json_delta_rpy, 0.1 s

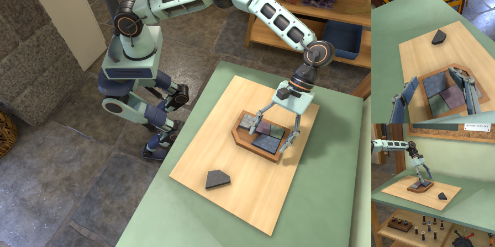R 522 -417 84, -33 -46 -82, -81 58 0, 94. Base. Camera 323 -768 731, -10 53 -85, 100 6 -7

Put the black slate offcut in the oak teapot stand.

{"arm": {"position": {"x": -16.0, "y": -12.2, "z": 2.3}, "rotation": {"roll": 0.3, "pitch": -0.2, "yaw": 4.1}}}
